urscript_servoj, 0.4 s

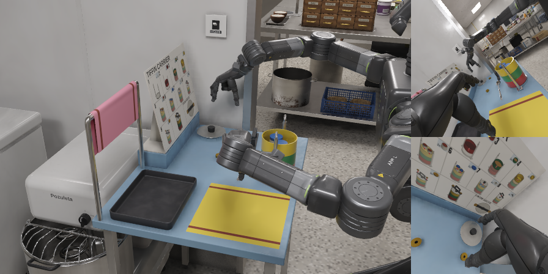R joints 100 38 -93 85 -118 75 -115, 619 -214 1005, -1 0 -100, 97 -25 -1, 86, tips 15 -3 125, 24 96 127, 7 99 125, -10 40 66, -21 39 59. L joints 69 71 -62 95 144 -64 -71, 449 249 1029, 9 -49 -86, -15 85 -50, 96, tips 15 12 123, 21 -106 124, 4 -106 125, -13 -107 122, -28 -104 102. Torso joints 280. Base. Camera 234 1314 1642, 26 -85 -45, -96 -29 0
servoj([1.7393, 0.6661, -1.6207, 1.4867, -2.0569, 1.3089, -1.9985]) # right
rq_move(27) # right
set_thumb([0.015, -0.003, 0.125]) # right
set_index([0.024, 0.096, 0.127]) # right
set_middle([0.007, 0.099, 0.125]) # right
set_ring([-0.010, 0.040, 0.066]) # right
set_little([-0.021, 0.039, 0.059]) # right
servoj([1.2056, 1.2382, -1.0835, 1.6507, 2.5094, -1.1148, -1.2378]) # left
rq_move(0) # left
set_thumb([0.015, 0.012, 0.123]) # left
set_index([0.021, -0.106, 0.124]) # left
set_middle([0.004, -0.106, 0.125]) # left
set_ring([-0.013, -0.107, 0.122]) # left
set_little([-0.028, -0.104, 0.102]) # left
set_torso([0.280])
set_base([0.000, 0.000, 0.0000])

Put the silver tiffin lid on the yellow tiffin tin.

servoj([1.7008, 0.6580, -1.6270, 1.3767, -2.0629, 1.2307, -2.0729]) # right
rq_move(52) # right
set_thumb([0.015, 0.002, 0.124]) # right
set_index([0.023, 0.091, 0.125]) # right
set_middle([0.007, 0.092, 0.125]) # right
set_ring([-0.010, 0.040, 0.067]) # right
set_base([0.000, 0.000, 0.0001])
